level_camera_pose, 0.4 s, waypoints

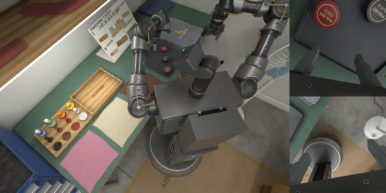R 404 767 807, 0 100 0, 96 0 28, 110. L 52 872 885, 0 100 0, -24 0 -97, 68. Base. Camera 958, -4 89 45, 100 4 0
R601692452500600500596500528110 L513718471500600500476500403068 B500500500

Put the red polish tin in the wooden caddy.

R600692452500600500596500527110 L513718471501600500477500403068 B501500432
